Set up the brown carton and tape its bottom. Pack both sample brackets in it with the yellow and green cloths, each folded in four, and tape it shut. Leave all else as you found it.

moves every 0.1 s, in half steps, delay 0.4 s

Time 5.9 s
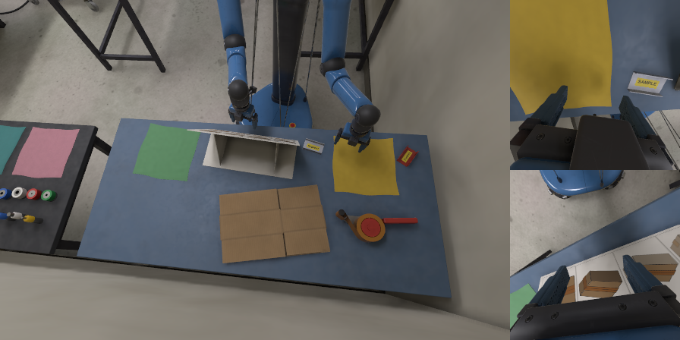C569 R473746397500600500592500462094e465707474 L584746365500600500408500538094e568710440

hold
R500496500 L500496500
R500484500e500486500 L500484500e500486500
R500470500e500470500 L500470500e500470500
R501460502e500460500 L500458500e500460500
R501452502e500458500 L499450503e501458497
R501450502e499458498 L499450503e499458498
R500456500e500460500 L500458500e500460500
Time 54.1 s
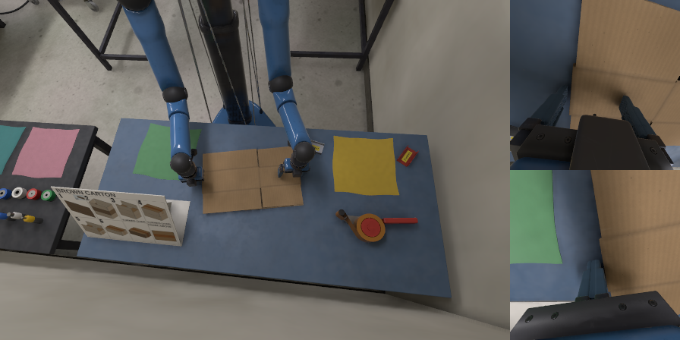C569 R420764333500600500600500507000e404709411 L523764340486599499401486492094e513709419

hold
R500504500 L498498501
R500506500
R500506500 L497500499500502500500
R500504500
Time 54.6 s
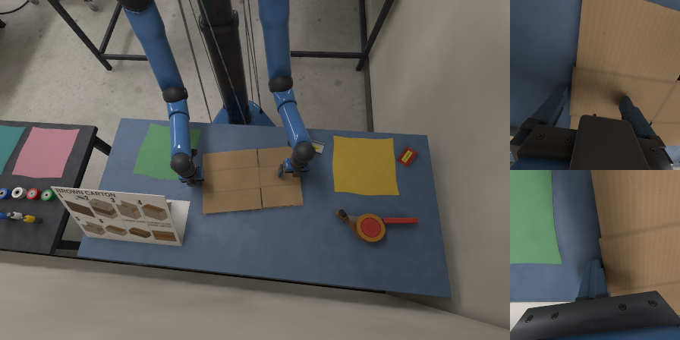C569 R419764333500600500600500507000e404709411 L523764340486599499401486492094e513709419

hold
L500498500
hold
hold
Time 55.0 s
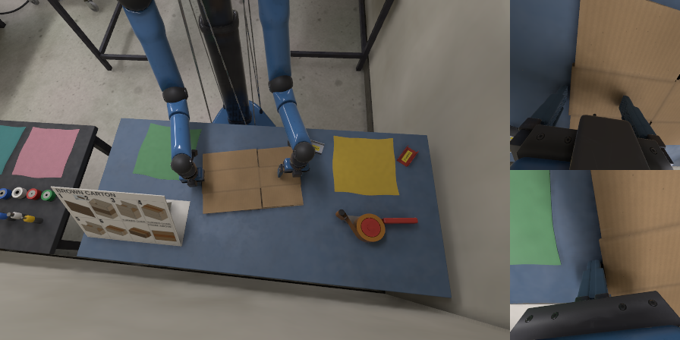C569 R420766333500600500600500507000e404709411 L523764340486599499401486493094e513709419

hold
L498500501
hold
L496500500
L496500500
L496498500
L496498500
L494500501
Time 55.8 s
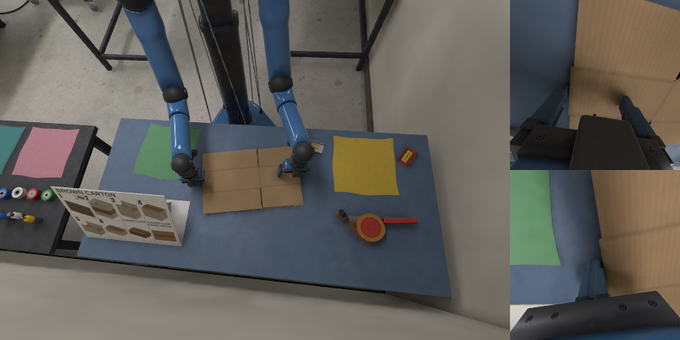C569 R420766333500600500600500507000e404709411 L523764340486599499401486493094e513709419

L494500501
L495498498
L495498498
L496500500
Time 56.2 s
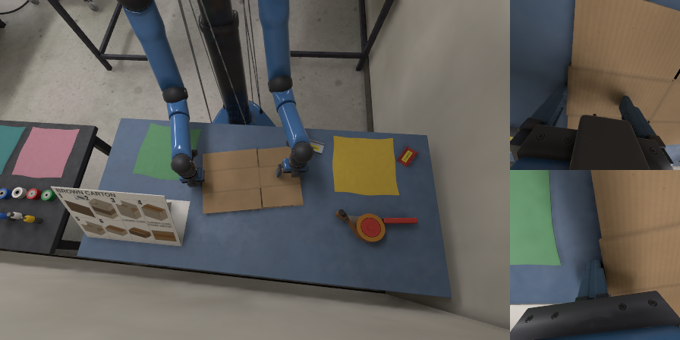C569 R420766333500600500600500507000e404709411 L522764340486599499401486493094e513709419

L494500501
L494500501
L496500500
L493500499501500502500
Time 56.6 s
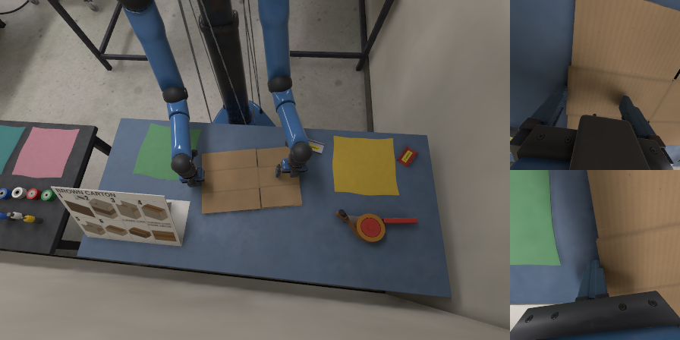C569 R420766333500600500600500507000e404709411 L520764340486599499401486493094e512709419

L493498499
L493498499
L493500499
hold
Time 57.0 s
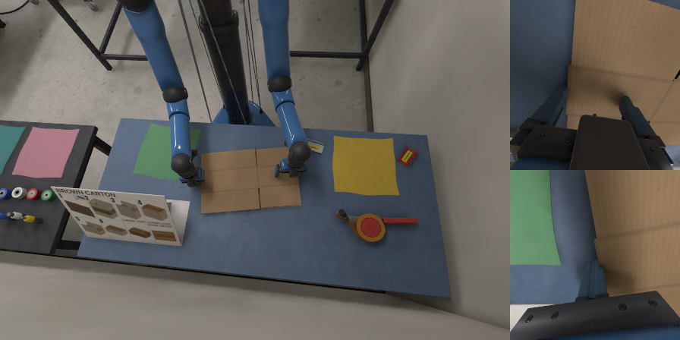C569 R419766333499600500600501507000e404709411 L520764340487599499401487493094e512709419

R500500500500500500500 L500498500500500500500
hold
hold
hold
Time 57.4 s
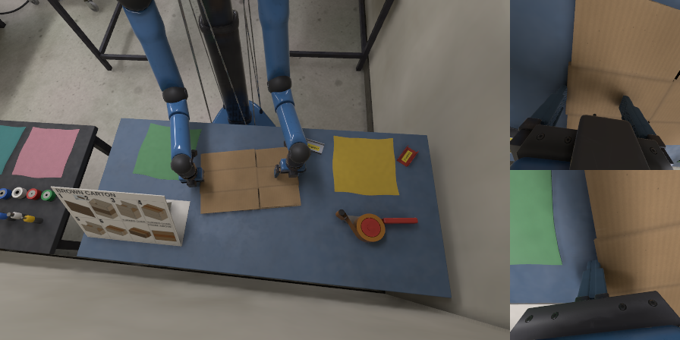C569 R419766333499600500600501507000e404709411 L519764340487599499401487493094e512709419

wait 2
L498500501499500503500
hold
L496500500
hold
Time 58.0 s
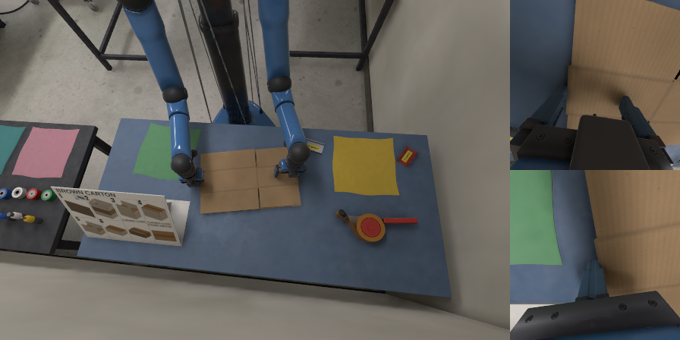C569 R419766333499600500600501507000e404709411 L519764340487599499401487493094e512709419

hold
L496500500
hold
L496498500
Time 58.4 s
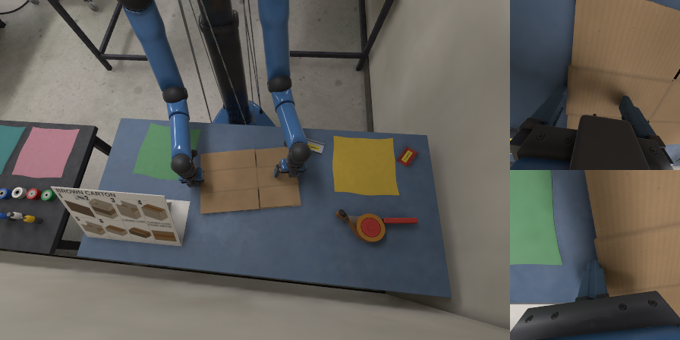C569 R419766333499600500600501507000e404709411 L519764340486599499401486493094e512709419

L496496500
L496494500
L496492500
L496490500
L496490500
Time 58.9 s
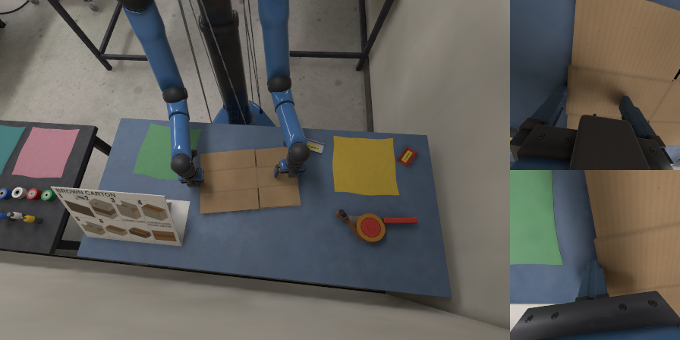C569 R419766333499600500600501507000e404709411 L519764340486599499401486493094e512709419

L496490500
L496488500
L496486500
L496486500
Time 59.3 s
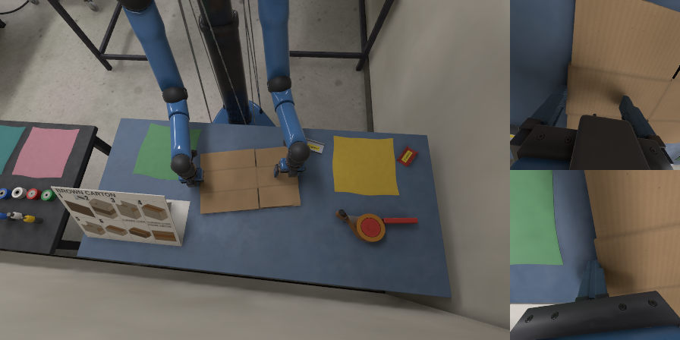C569 R418766333498600500600502507000e404709411 L519762340486599499401486493094e512709419

L494484501
L494484501
L496484500
L495484498
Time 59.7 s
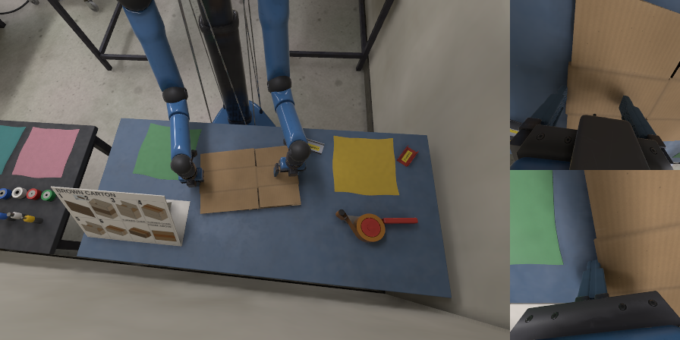C569 R418766333498600500600502507000e404709411 L519760340486599499401486493094e512709419

L493482499
L494482501
L494484501
L493484499
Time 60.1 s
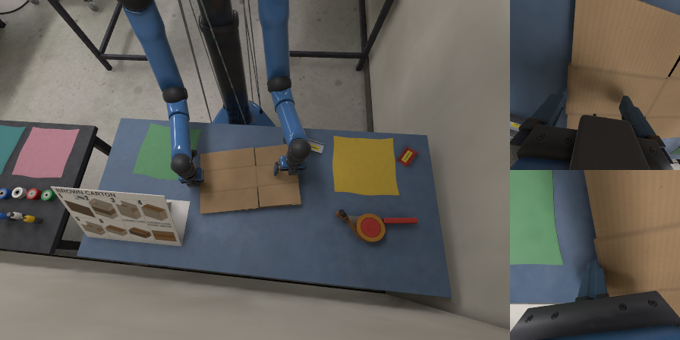C569 R418766333498600500600502507000e404709411 L518757340486599499401486493094e512709418

L493486499
L494486501
L494488501
L494490501
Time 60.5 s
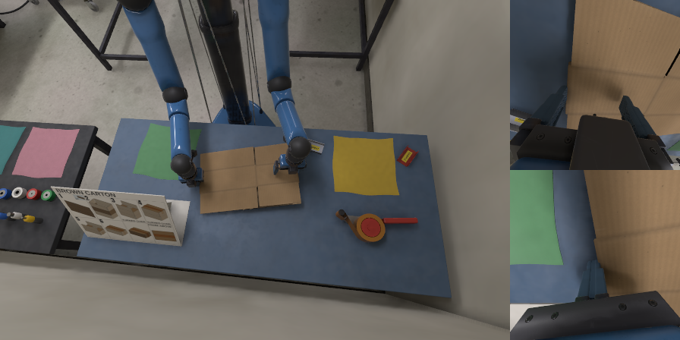C569 R418766333498600500600502507000e404709411 L518753340487599499401487493094e512709418

L494492501
hold
hold
hold
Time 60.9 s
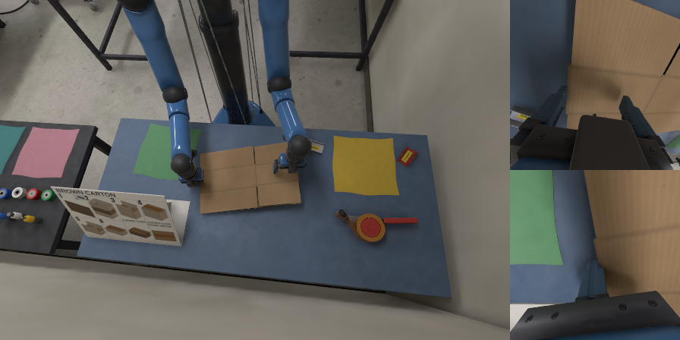C569 R418766333498600500600502507000e404709411 L518750340487599499401487493094e512708417

L493498499
L491498500
L491498500
L489498501
L488496499
L488494499
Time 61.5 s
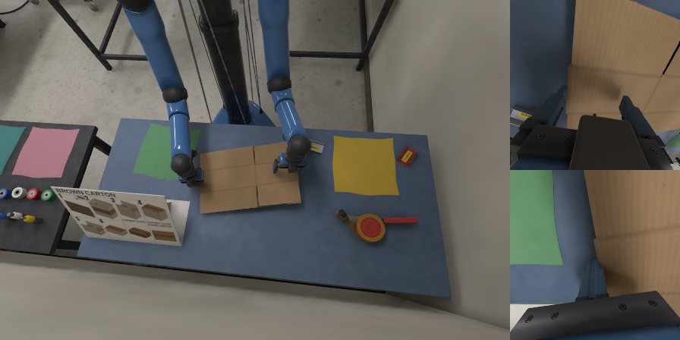C569 R418766333498600500600502507000e404709411 L517749340487599499401487493094e511708417

R507496501 L489490501
L489490501
L488490499
L487490500
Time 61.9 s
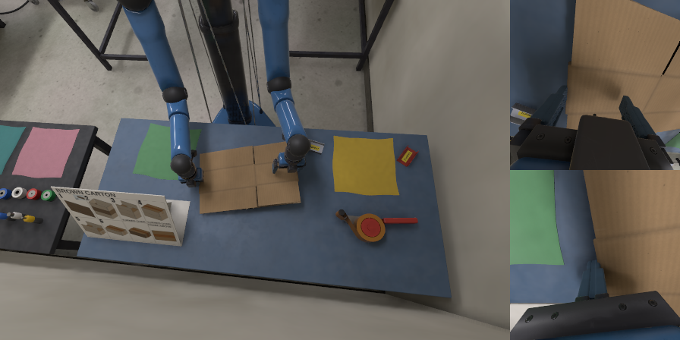C569 R418766333498600500600502507000e404709411 L517748340487599499401487493094e511708417

L488490499
L490490498
L491492500
L489494501
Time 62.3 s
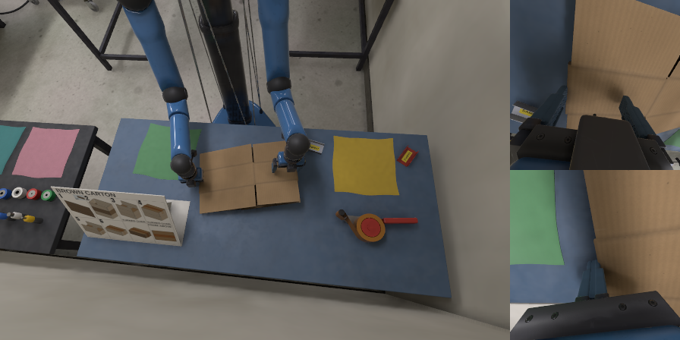C569 R418766333498600500600502507000e404709411 L516746340487599499401487493094e511708417

L489496501
L488498499
hold
L491500500
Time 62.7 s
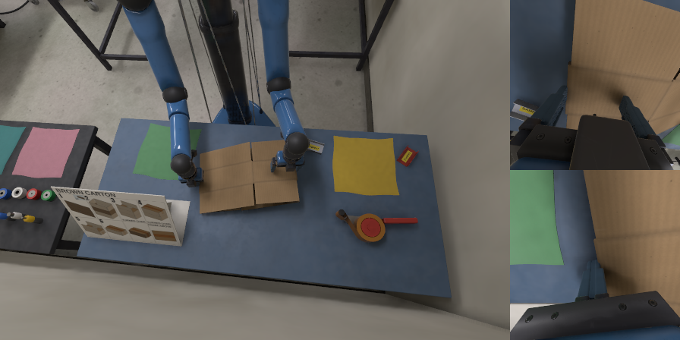C569 R418766333498600500600502507000e404709411 L515744340487599499401487493094e511708416

hold
hold
hold
L491500500
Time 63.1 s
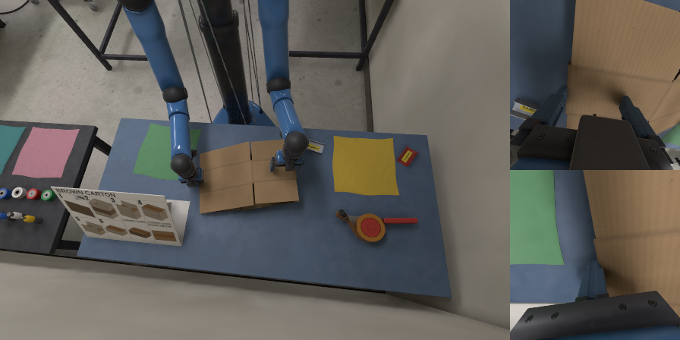C569 R418766333498600500600502507000e404709411 L515743340487599499401487493094e511708416

L491496500498500505500
L491492500496500509500
R507498501500500496500 L491492500495500512500
L491490500494500510500
R507496501 L491490500494500510500
L491490500493500513500
R507496501500500496500 L491490500493498513500
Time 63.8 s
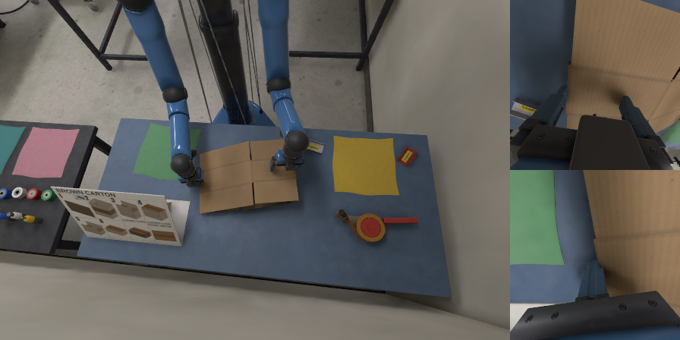C569 R418766333498600500600502507000e404709411 L514742340485599498401485493094e511708416

L491490500494498510500
L491490500494500510500
L491490500495500512500
L489490501495500512500
